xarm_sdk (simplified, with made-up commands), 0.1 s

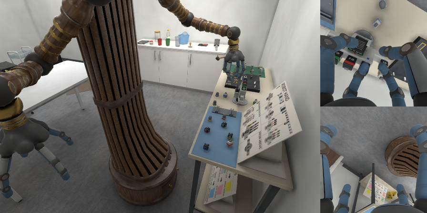R 49 -638 981, 0 0 -100, 0 100 0, 195, tips 0 -110 179, 109 0 179, 0 109 179, -109 0 179. L 569 425 947, 22 -10 -97, -91 33 -24, 41, tips 0 31 178, 59 0 179, 0 -30 179, -30 0 179. Base. Camera 581 -784 1448, -37 74 -56, 90 43 -3
right.set_servo_cartesian([49.3, -638.5, 980.9, -179.9, 0.0, -179.9])
right.set_gripper_position(850)
right.move_thumb(0.0, -109.6, 178.9)
right.move_index(109.4, 0.0, 179.0)
right.move_middle(0.0, 109.4, 179.0)
right.move_ring(-109.4, 0.0, 179.0)
left.set_servo_cartesian([569.1, 425.2, 947.4, -166.1, -0.8, -110.1])
left.set_gripper_position(179)
left.move_thumb(0.0, 30.5, 178.5)
left.move_index(58.7, 0.0, 178.7)
left.move_middle(-0.2, -30.3, 178.7)
left.move_ring(-30.4, -0.5, 179.0)
base.move(0.0, 0.0, 0.0)

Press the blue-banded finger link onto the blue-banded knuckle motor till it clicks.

right.set_servo_cartesian([49.3, -638.5, 980.8, -179.9, 0.0, -179.9])
left.set_servo_cartesian([557.3, 414.8, 930.4, -165.8, 0.3, -113.3])
left.set_gripper_position(178)
left.move_thumb(0.0, 30.4, 178.5)
left.move_index(46.7, 0.0, 178.7)
left.move_middle(-0.3, -30.2, 178.8)
left.move_ring(-30.3, -0.5, 179.0)
base.move(0.0, -0.1, 0.0)
